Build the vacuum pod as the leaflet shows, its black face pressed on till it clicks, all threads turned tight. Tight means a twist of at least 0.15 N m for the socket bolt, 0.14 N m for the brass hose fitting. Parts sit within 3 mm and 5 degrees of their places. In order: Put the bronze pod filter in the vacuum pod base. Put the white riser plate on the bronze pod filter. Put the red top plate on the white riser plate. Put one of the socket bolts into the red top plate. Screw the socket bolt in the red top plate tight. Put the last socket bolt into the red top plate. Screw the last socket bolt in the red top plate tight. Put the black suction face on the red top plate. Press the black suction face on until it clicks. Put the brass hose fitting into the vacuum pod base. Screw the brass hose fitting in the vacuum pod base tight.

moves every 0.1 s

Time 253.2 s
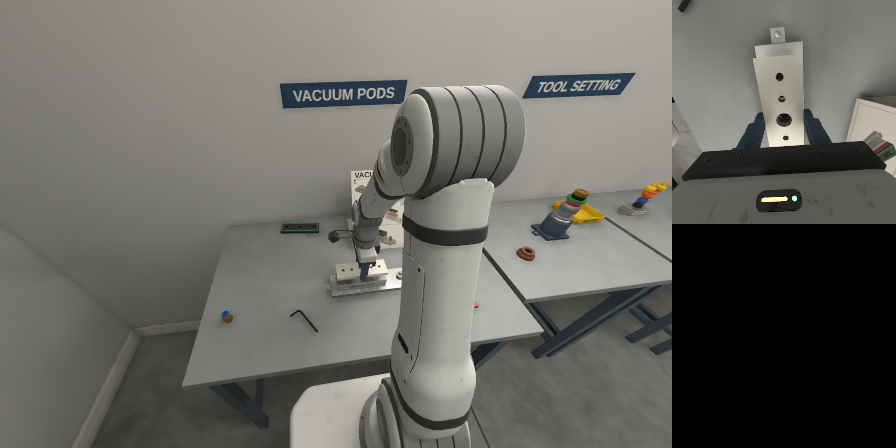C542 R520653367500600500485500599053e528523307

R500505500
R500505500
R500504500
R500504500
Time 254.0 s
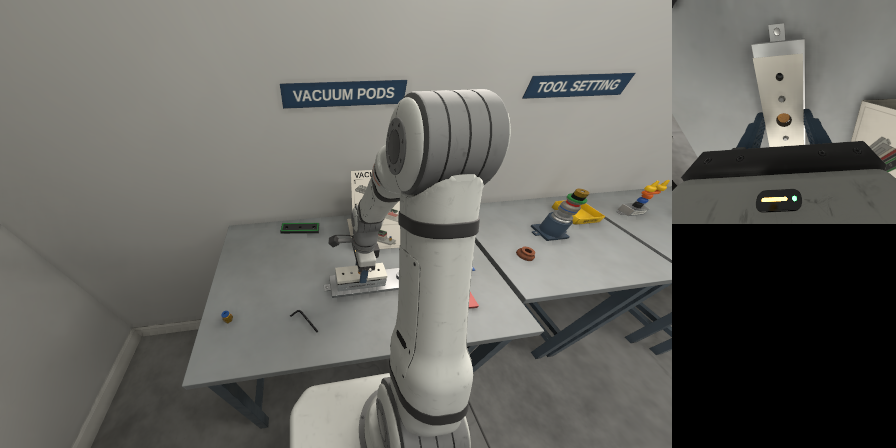C542 R520657368500600500485500599053e527525311

R500505500
R500503500
R500501500
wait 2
R500500500500500500513
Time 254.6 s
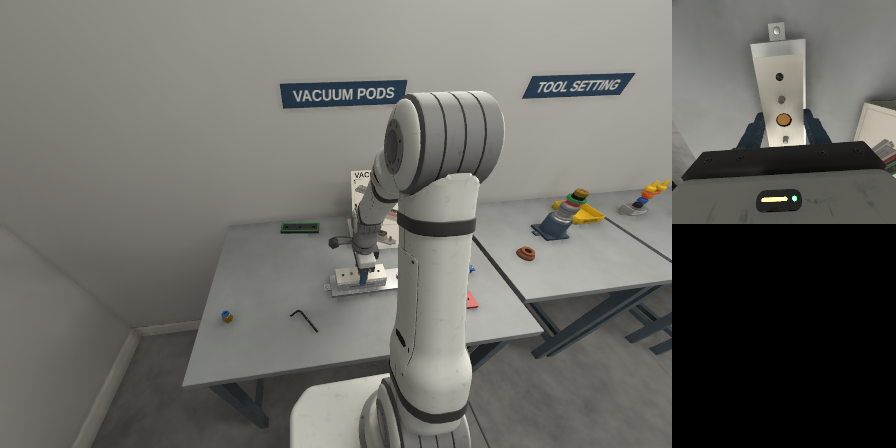C542 R520659368500600500485500599053e527526312

R500499500
hold
hold
hold
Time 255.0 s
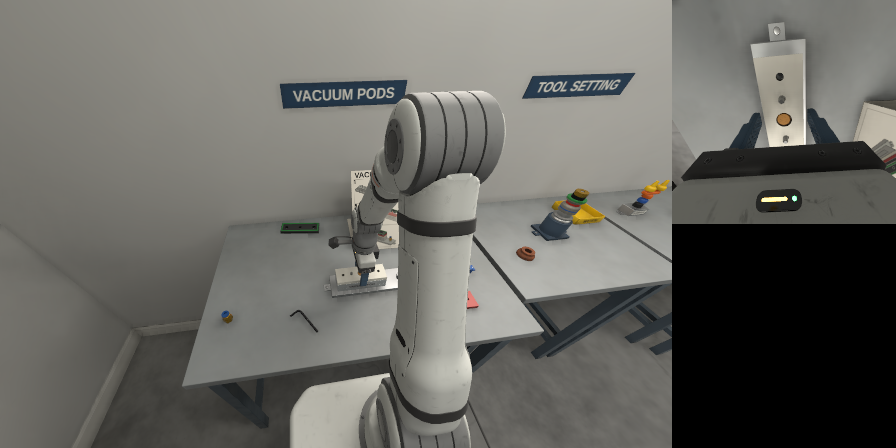C542 R520658368500600500485500599066e527525311

hold
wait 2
R500491500
R503482499500500500510
R515475496
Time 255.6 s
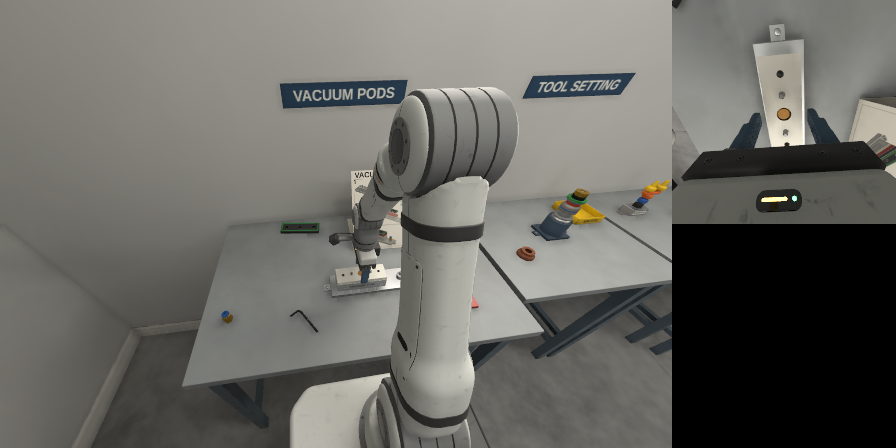C542 R521654367500600501485500599066e528524309

R530474492
R547482488
R558493484
R564502483499501500500
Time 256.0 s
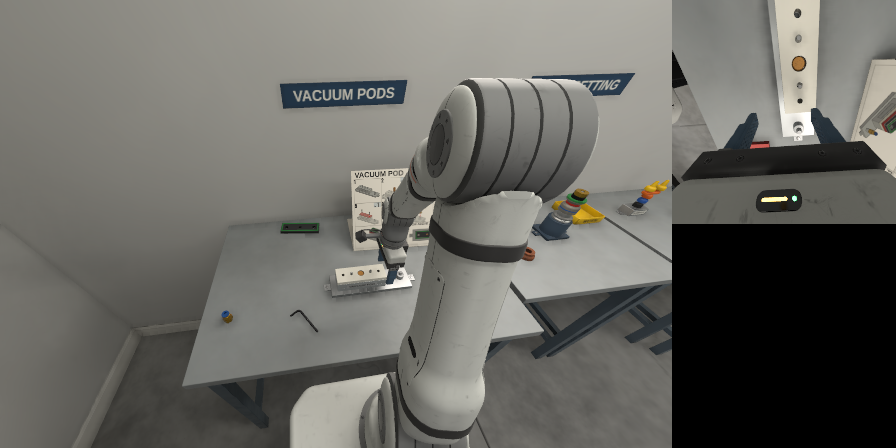C542 R538648363500600501485500599076e534521300

R565505484
R565507483500501500500
R564508483
R564511483
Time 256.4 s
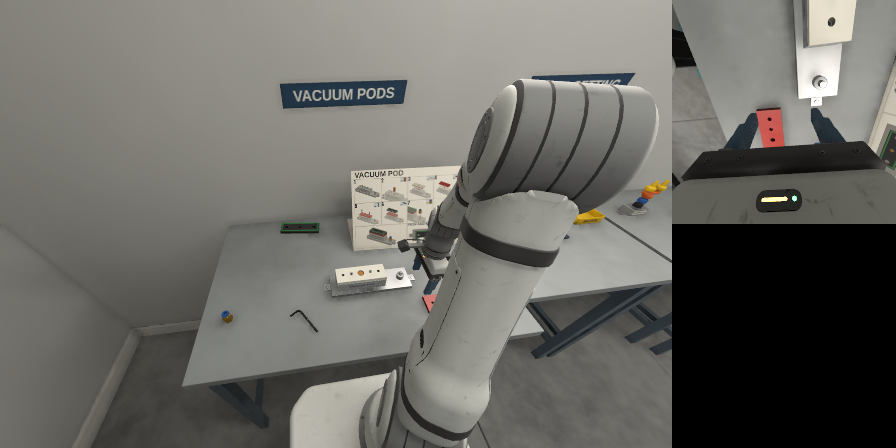C542 R568650356499600500487499599076e544521299

R562515484
R554523486500501499500
R543528489
R527528493
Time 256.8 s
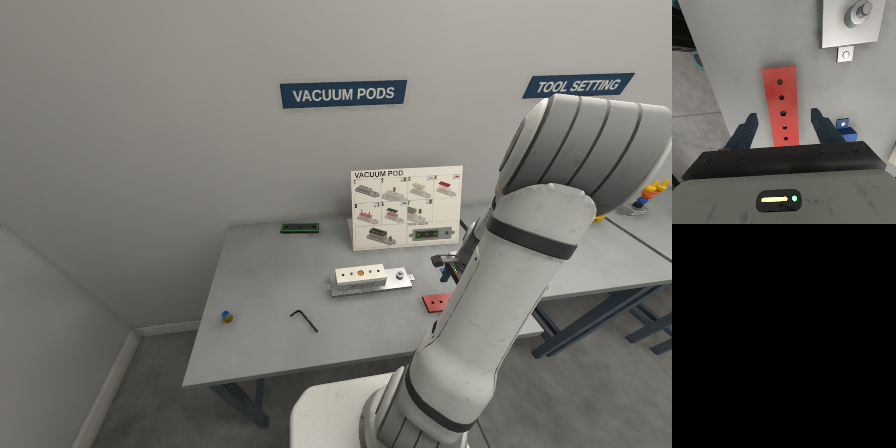C542 R588660350499600501488499599076e556525304

R512523497
R503513499
hold
hold
hold
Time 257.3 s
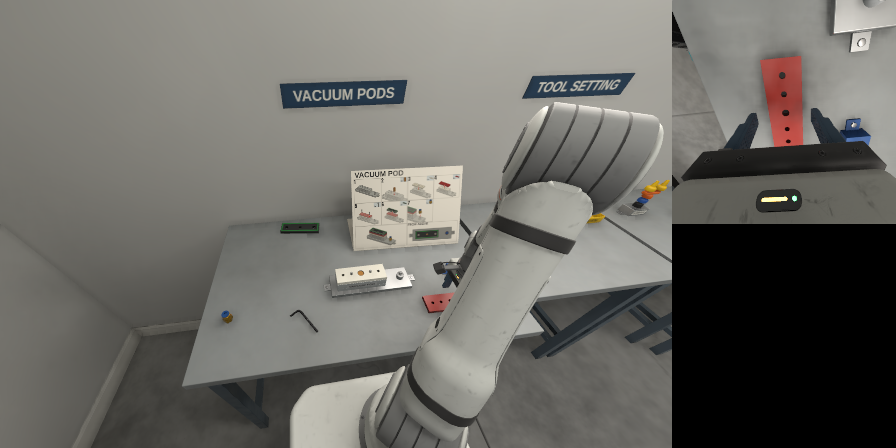C542 R590664350500600500488500599076e560528308

hold
hold
R501503501
R502507502
R502511502
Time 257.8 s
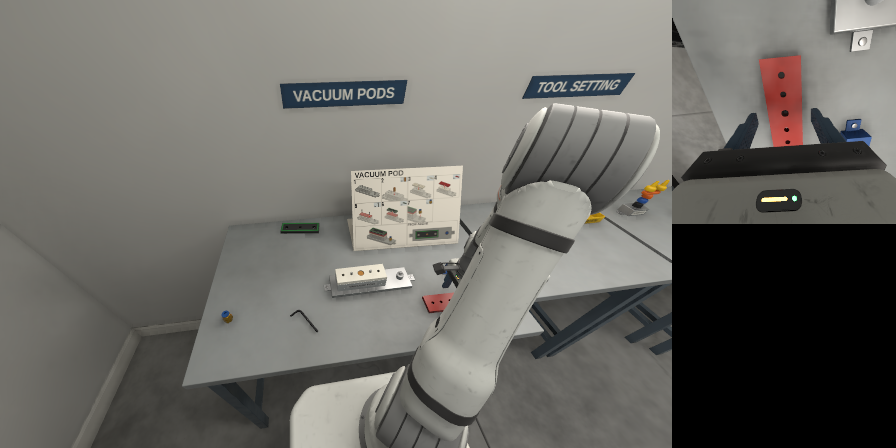C542 R590666350500600500488500599076e561529309

R501513501
R500512500
R500509500500500500460
R500504500500500500460
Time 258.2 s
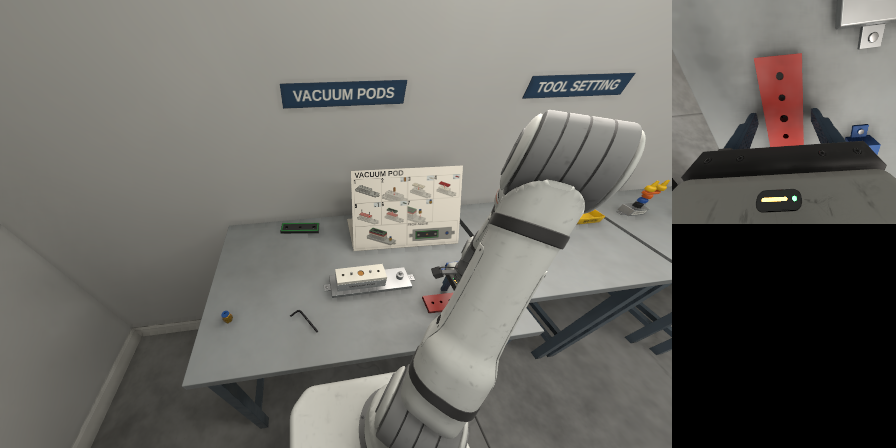C542 R591671350500600500488500599076e564531312

R500501500500500500460
R500500500500500500460
R500500500500500500460
R500500500500500500460
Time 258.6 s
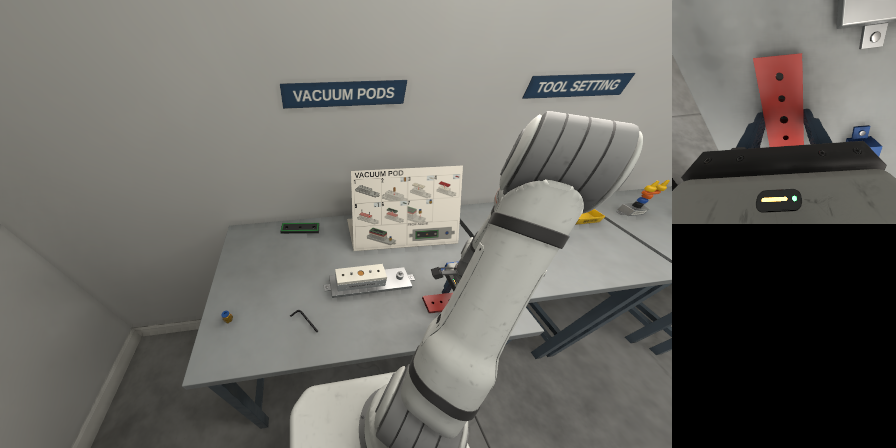C542 R591671350500600500488500599054e564531313

R500499500500500500490
R500499500500500500490
R500499500500500500490
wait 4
R500492500
R498483499
R487473496
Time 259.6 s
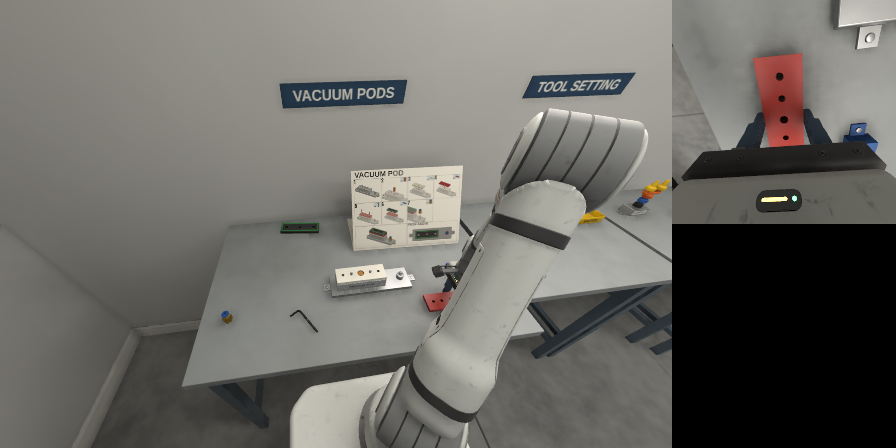C542 R590668350500600500488500599054e562530310

R474467493
R459470489500499500500
R449477487
R443483487
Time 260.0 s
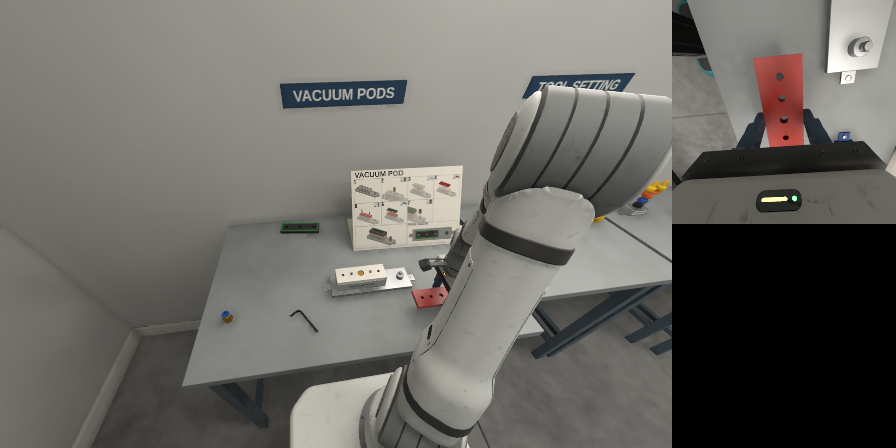C542 R575657346500600500487500599054e549522299

R441486490
R441487498
R442487507500499500500
R444487518
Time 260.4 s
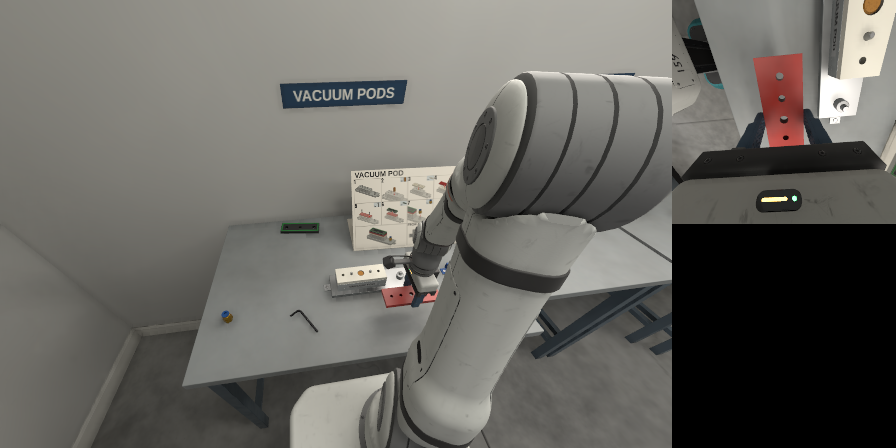C542 R551651345501600500486500599054e538518290

R447487527
R451488536
R454491540500499501500
R458498539
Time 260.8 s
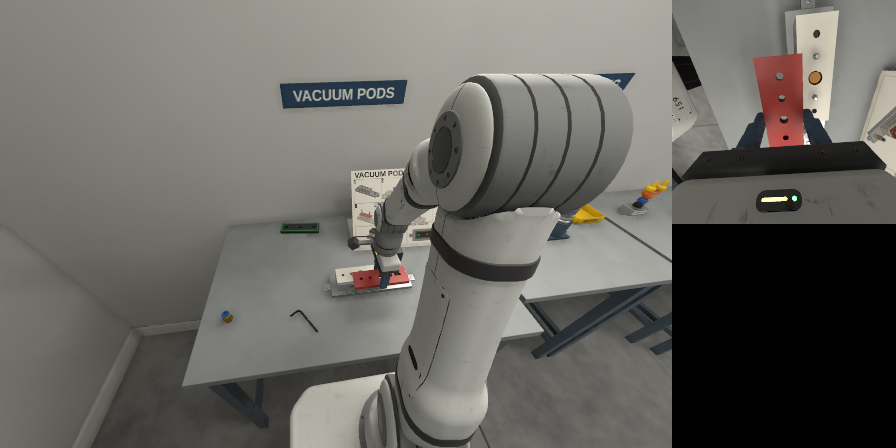C542 R530646358501600500486500599054e532519295

R464505534
R477511522
R490515510
R498511502
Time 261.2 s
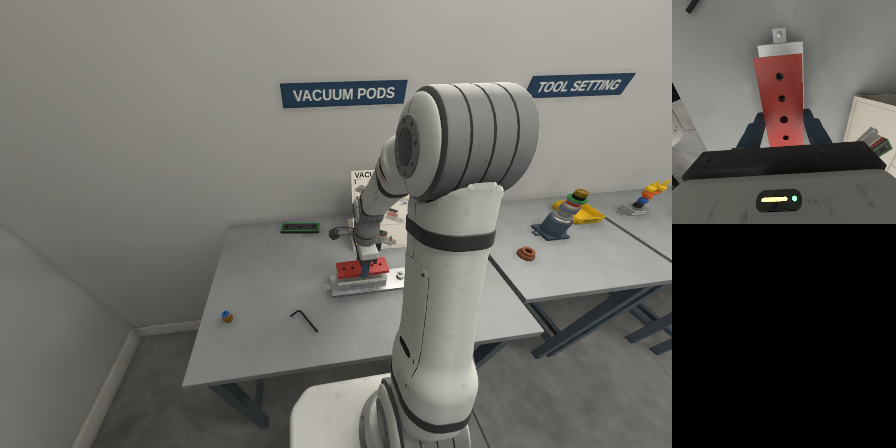C542 R520649367501600500485500599054e528523305

hold
hold
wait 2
R500500501
R500502501
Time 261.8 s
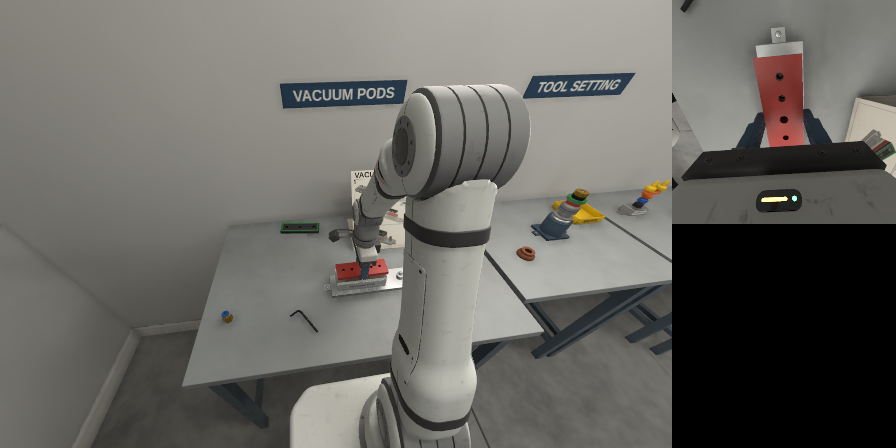C542 R520652367500600500485500599054e528523306

R500503500
R500504500
R500504500
R500504500
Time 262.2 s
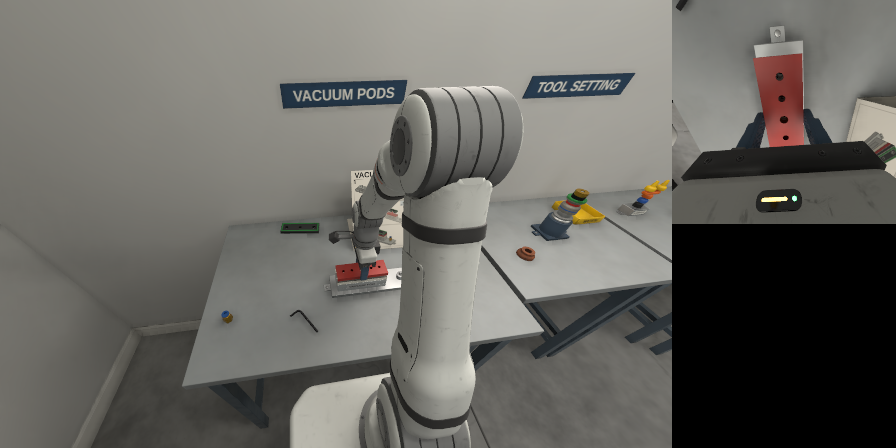C542 R520654367500600500485500599054e528524308

R500504500
R500504500
R500503500
R500502500
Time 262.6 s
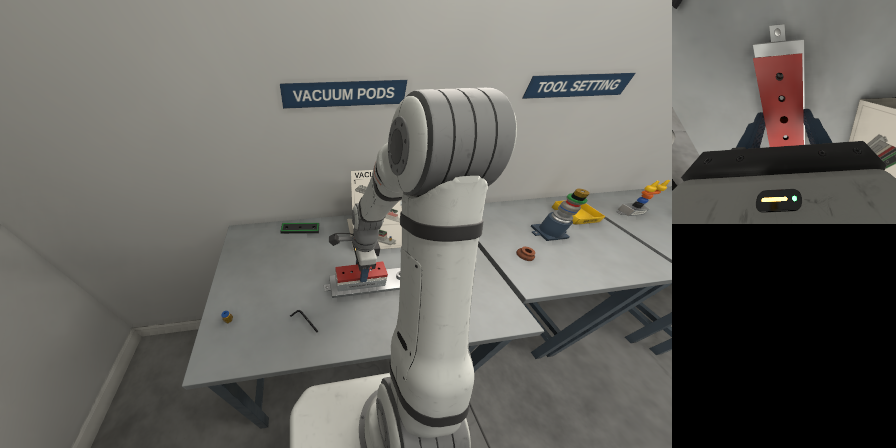C542 R520655367500600500485500599054e527524309

hold
hold
R501501500500501500512
R501500500
R500499500
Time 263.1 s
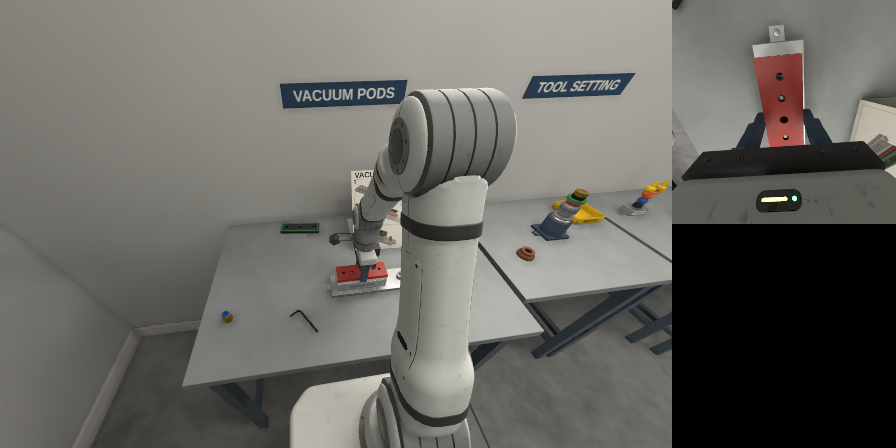C542 R520655368500600500486500599054e528524309

hold
hold
hold
hold
hold
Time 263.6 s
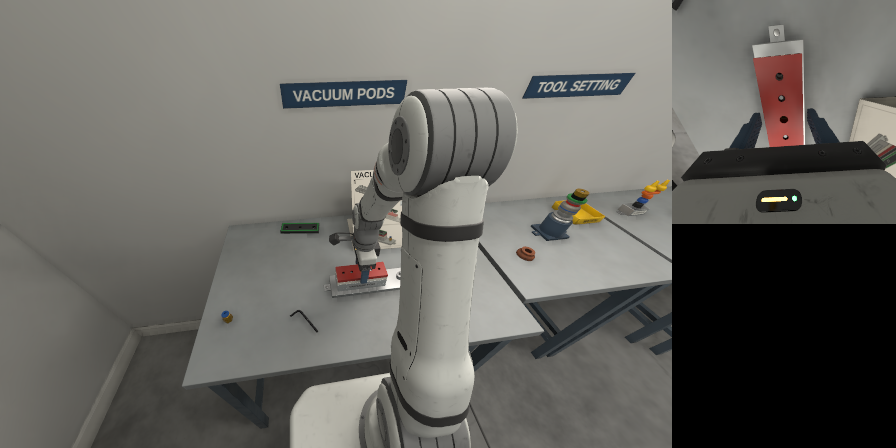C542 R520655368500600500486500599066e527524309

R500492500500500500460
R503484500
R515477502500501500500
R530476505500504500500
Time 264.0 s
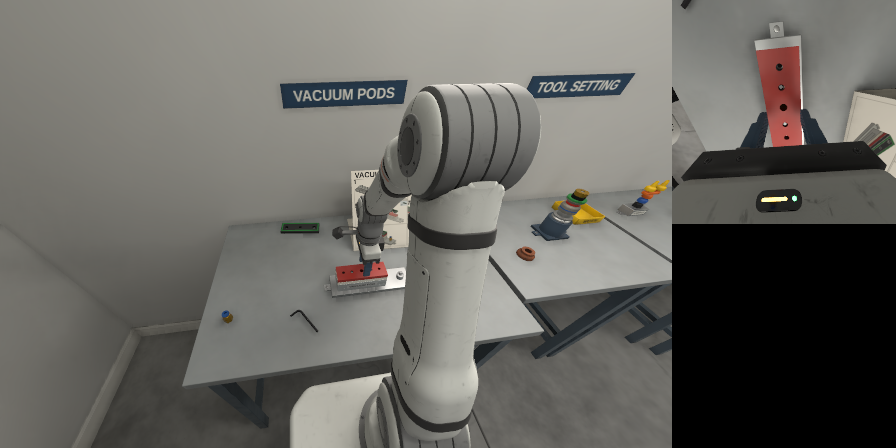C542 R524648368500600500487500599042e529522305

R547482508500508500500
R558491510500511500500
R563498511499512500500
R564502512499512499500
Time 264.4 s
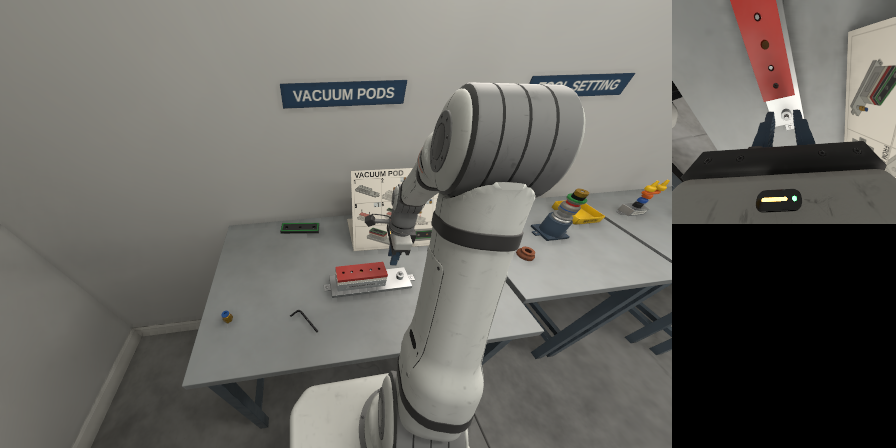C542 R548645372499600500502500600026e537522304

R563504511500512499500
R563505511500512499500
R564505511500512499500
R565505512500512499500
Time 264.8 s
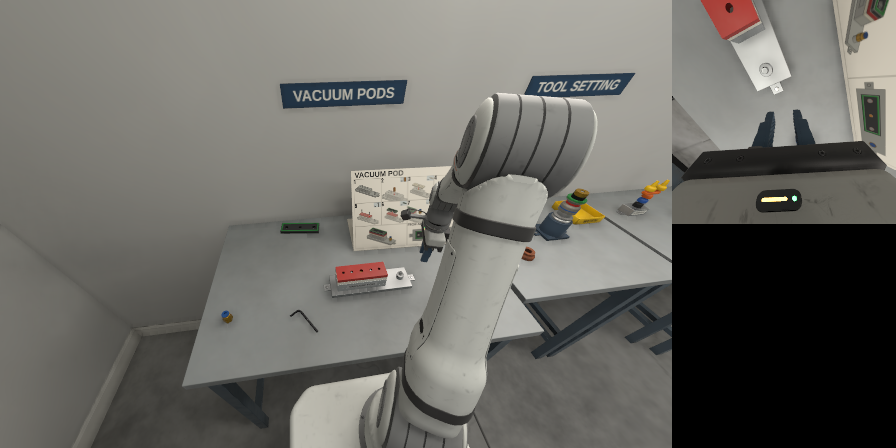C542 R574647377499600500520500598026e547526311

R564506511500512499500
R562508511500512499500
R556512510500510500500
R548515509500508500500
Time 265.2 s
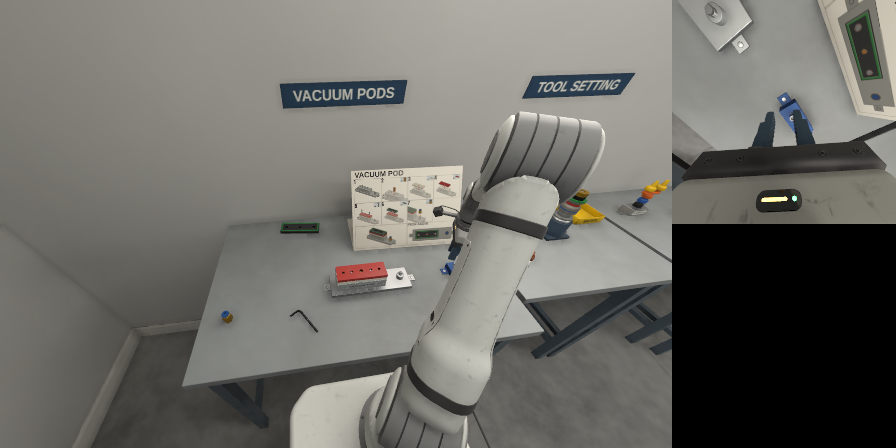C542 R598650381499600500534501594026e560533317

R532517506
R516516503500502499500
R505510501
hold
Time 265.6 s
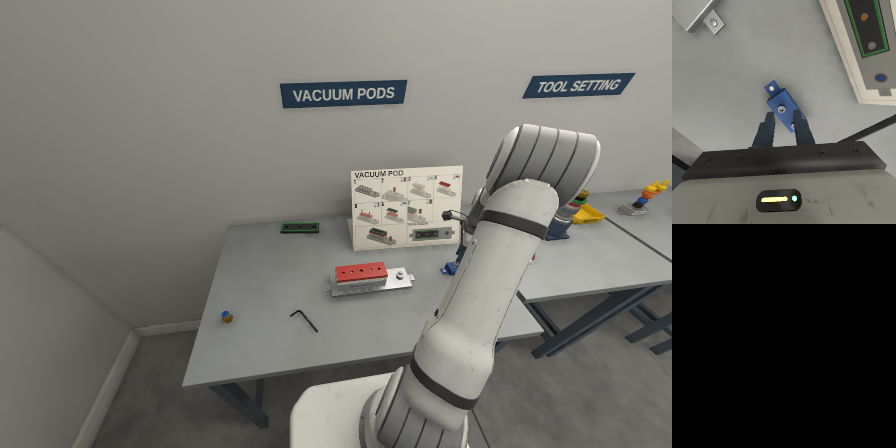C542 R605656383500600500537501593026e566538322

hold
hold
hold
R499504499
R498509498
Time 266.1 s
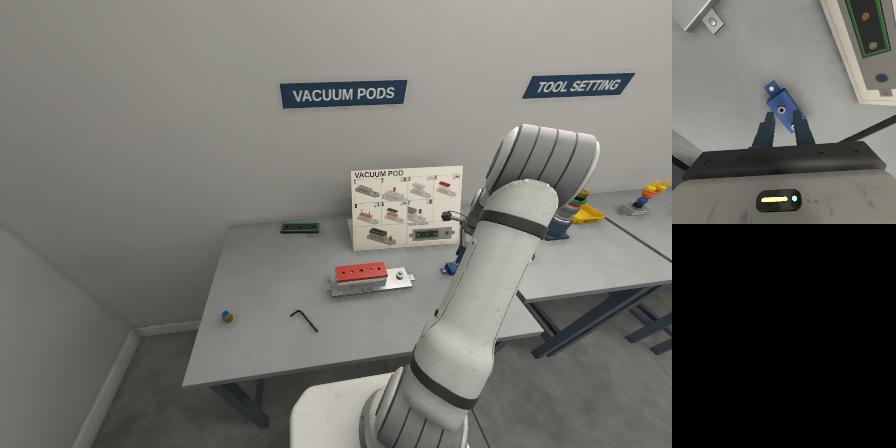C542 R605657382500600500537500593026e566538322

R498514498
R498516498
R499514499
R500510500500500500474
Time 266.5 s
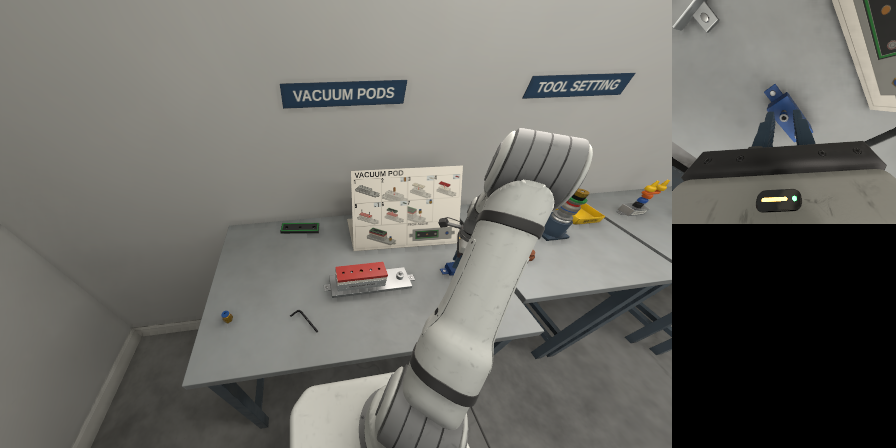C542 R604663382500600500537500593026e568540324

R500505500
hold
hold
hold
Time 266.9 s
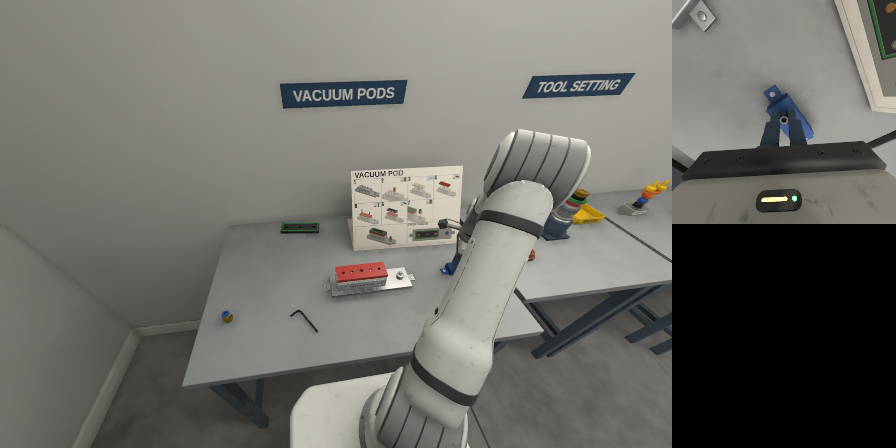C542 R604663382500600500537500593011e568541325

hold
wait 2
R500492500
R500483500
R498473500500499500500
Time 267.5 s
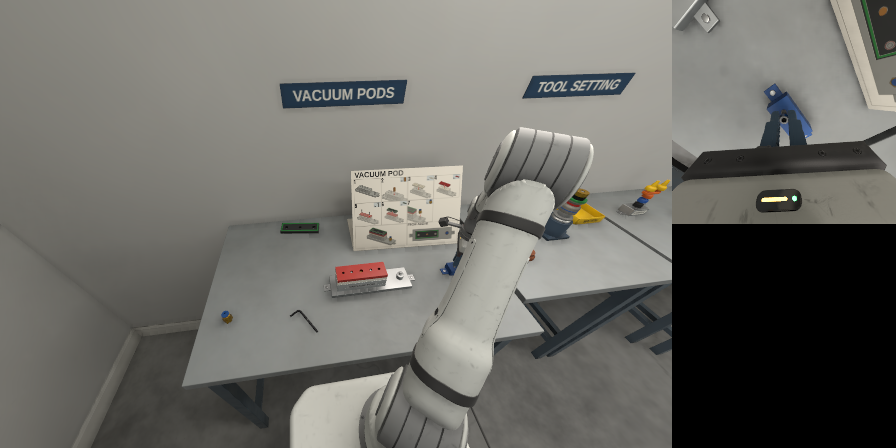C542 R604660382500600500537500593011e567539323

R493467499500498500500
R476466496500491500500
R458471492500483500500
R445479491500477500500
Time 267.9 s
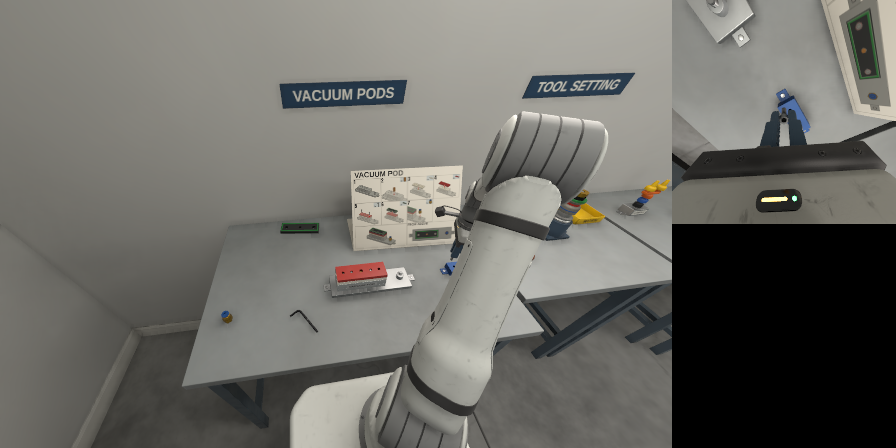C542 R597649381500600500529500596011e559531316

R441486490500474500500
R440491490500472501500
R440492490500472501500
R439493490500472501500
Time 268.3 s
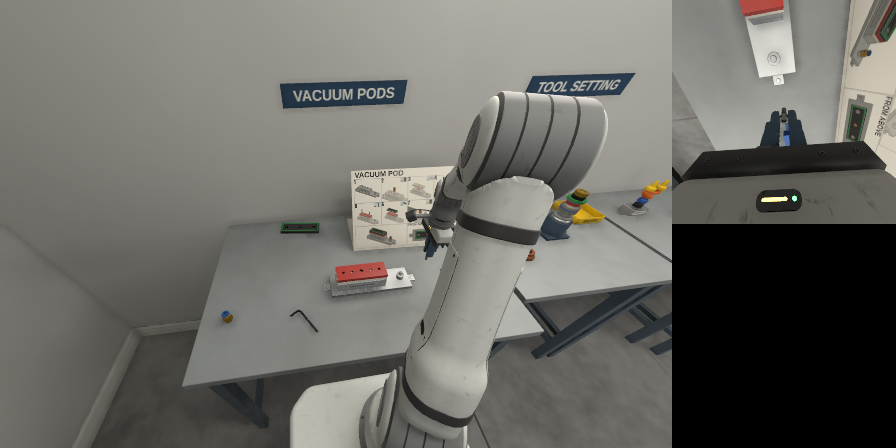C542 R570642376501600500487500599011e546525308

R439494489500471501500
R439494489500471501500
R440494490500472501500
R440494491500472501500
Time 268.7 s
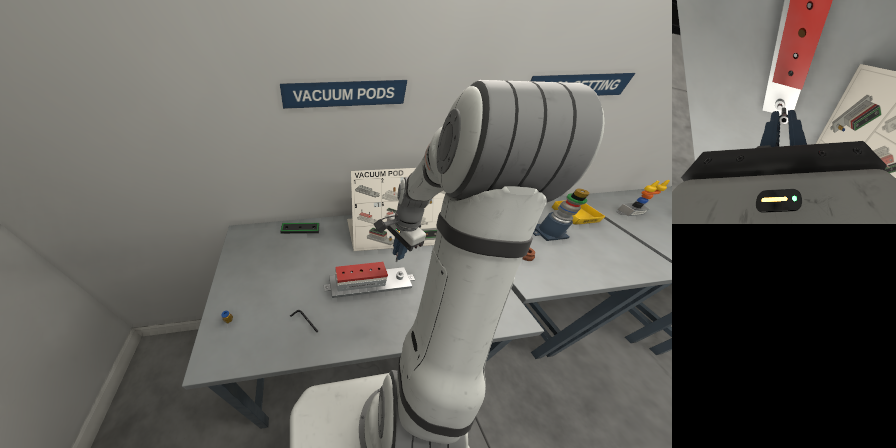C542 R545640372500600500448500586011e536521301

R439494490500472500500
R439495490500472500500
R440497490499473501500
R445502492499477501500
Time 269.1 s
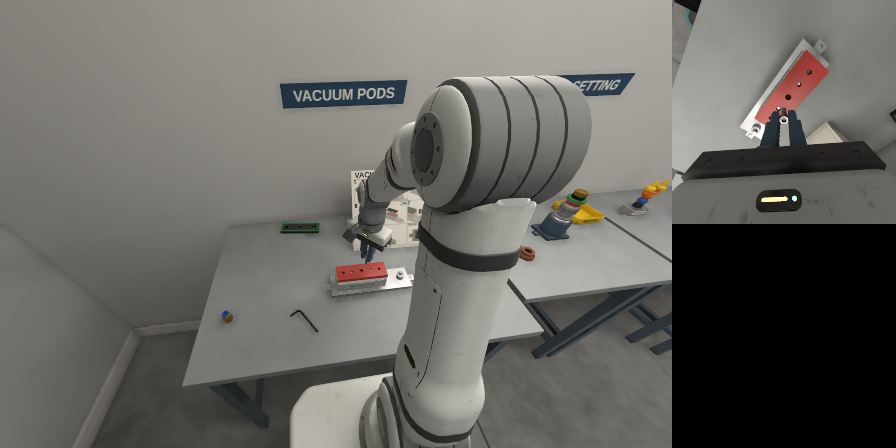C542 R520638367501600500419501559011e529520296

R452507493500483501500
R468513495500491501500
R484515498500497501500
R495511500
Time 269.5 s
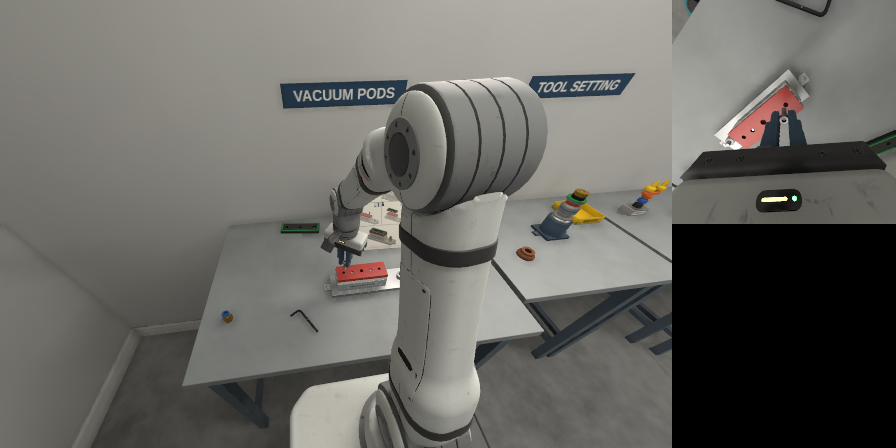C542 R506642365500600500411500545011e524521299

hold
R500500500
hold
hold
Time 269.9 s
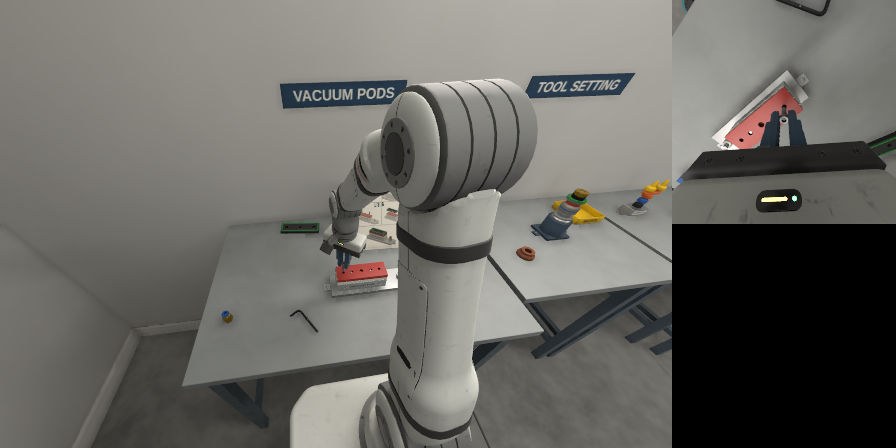C542 R506643365500600500411500545011e524521300

hold
R500501500
R500502500
R500503500
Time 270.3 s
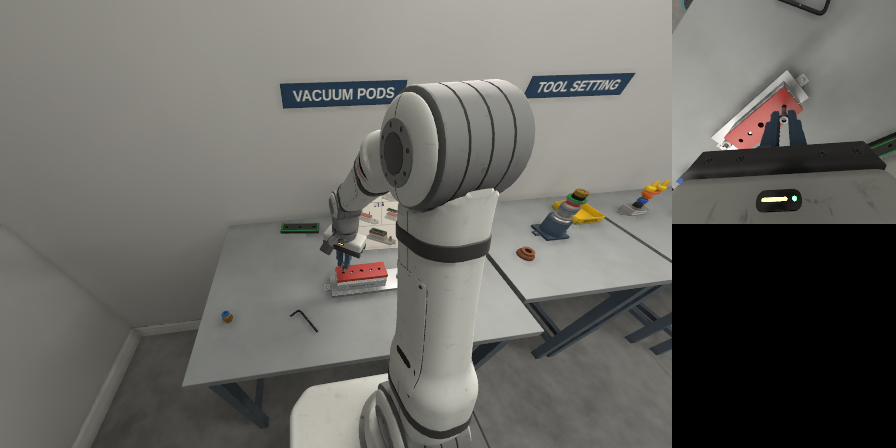C542 R506644365500600500411500545011e524521300

R500503500
R500504500
R500505500
R500505500
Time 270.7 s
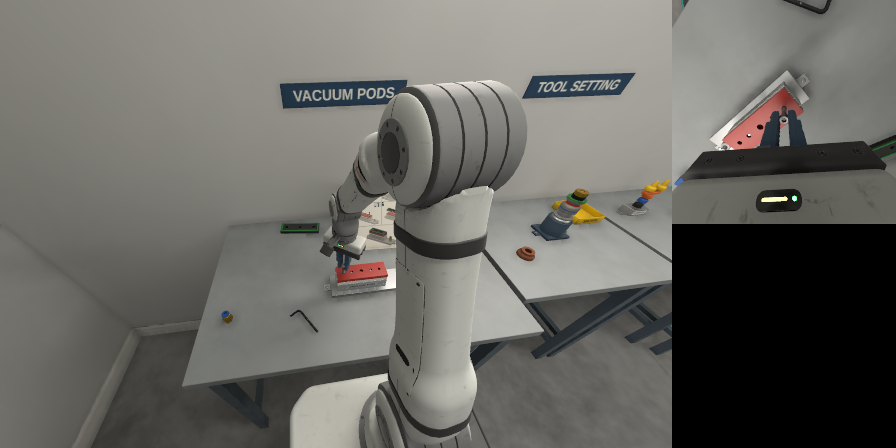C542 R506646365500600500411500545011e523522301

R500505500
R500506500
R500506500
R500506500
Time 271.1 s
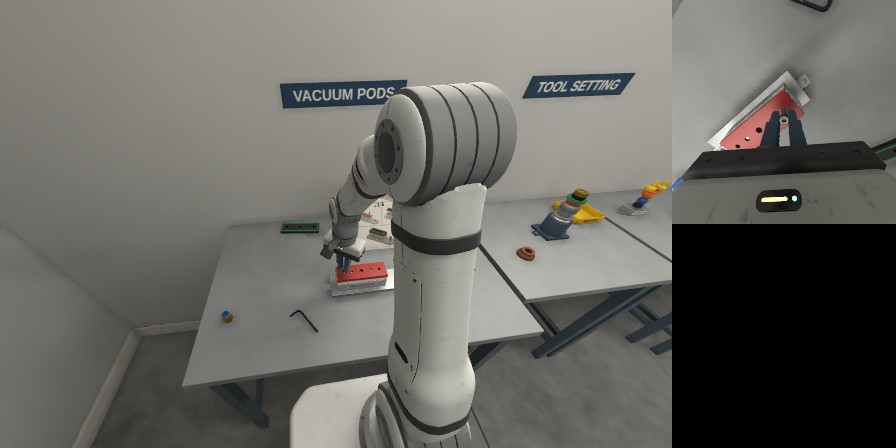C542 R506648365500600500411500545011e523522303

R500505500
R500505500
R500505500
R500506500
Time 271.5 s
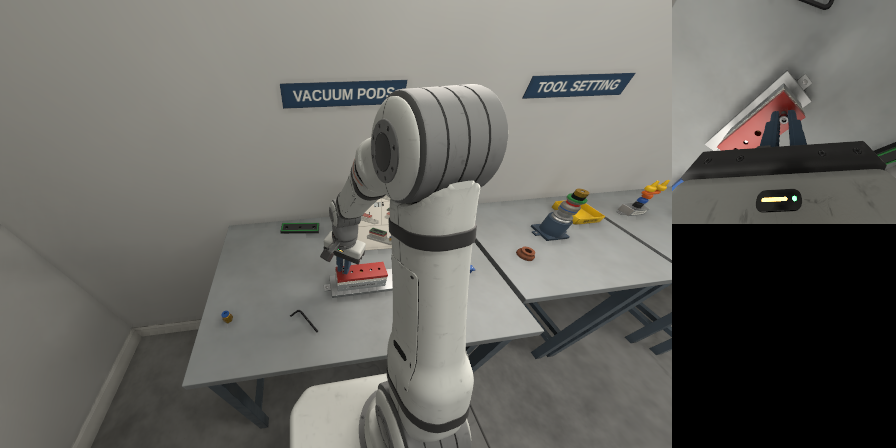C542 R506651365500600500411500545011e523523305

R500506500
R500506500
R500505500
R500504499
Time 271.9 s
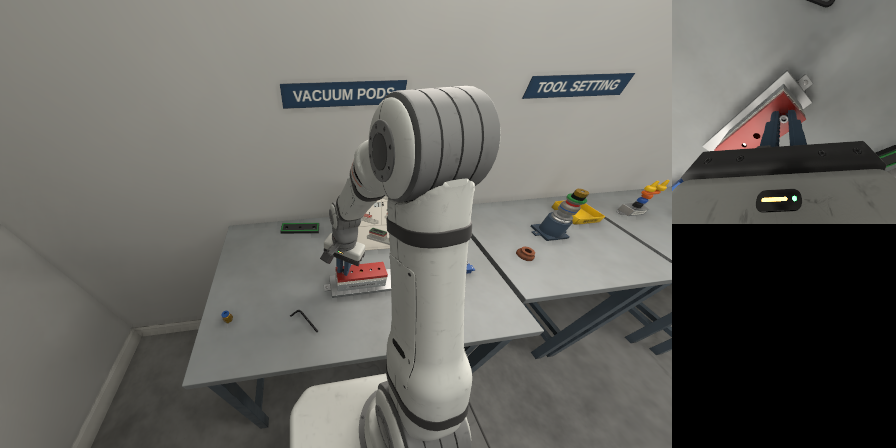C542 R505652366500600500411500545011e522524306

hold
hold
R500504500500522500500
R500504500500545500500
R500504500500556500500
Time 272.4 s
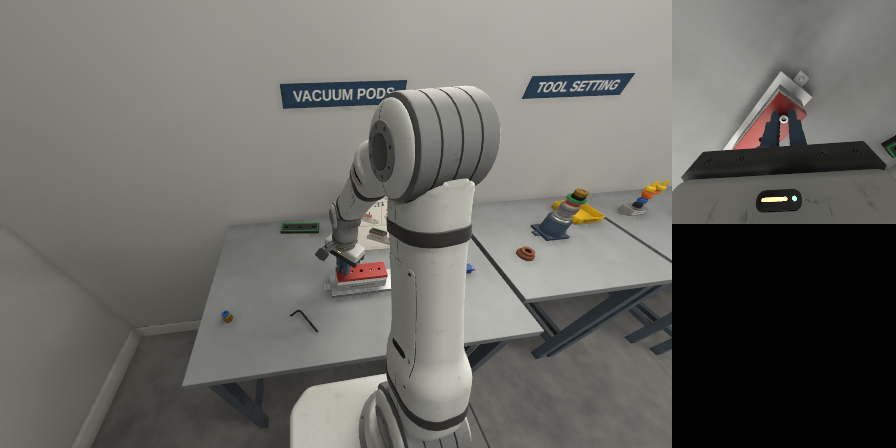C542 R505652366500600500428500569011e522524307

R500504500500557500500
R500504501500557500500
R500504501500557500500
R500504501500557500500
